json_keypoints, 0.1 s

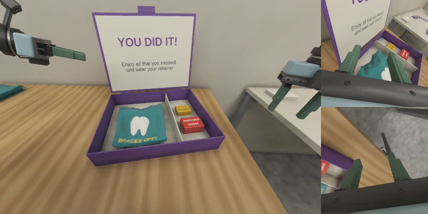R 494 -337 177, -7 4 -100, -51 -86 0, 51. L 613 288 283, 54 -76 -35, -79 -61 10, 53. Base. Head 3 38. Camera 245 5 367, 79 4 -62, 5 -100 0
{"right": {"points": [502.4, -342.5, 296.2, 512.6, -306.6, 176.8, 476.4, -367.7, 176.4]}, "left": {"points": [547.7, 379.2, 325.1, 584.1, 265.5, 286.6, 641.7, 310.1, 279.0]}, "base": [0.0, 0.0, 0.000], "head": [0.052, 0.664]}

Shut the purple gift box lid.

{"right": {"points": [502.7, -342.6, 295.7, 512.8, -306.7, 176.3, 476.7, -367.9, 176.0]}, "left": {"points": [561.2, 410.5, 327.7, 605.0, 295.6, 302.6, 660.5, 342.2, 292.5]}, "base": [0.0, -0.1, 0.000]}
